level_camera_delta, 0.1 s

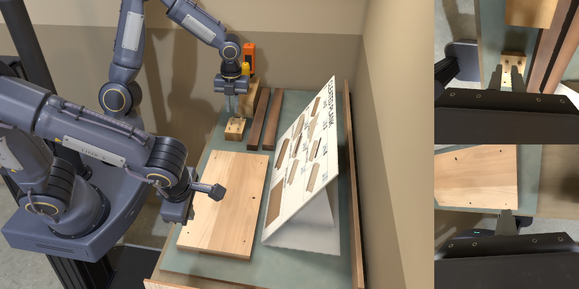R -99 632 564, 7 95 30, -22 31 -93, 0. L 13 701 1099, 0 100 0, 97 0 -23, 16. Base. Camera 798, -3 61 79, 100 6 0

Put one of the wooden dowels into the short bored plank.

R500500500500500500501 L500518501501499499500 B500500500
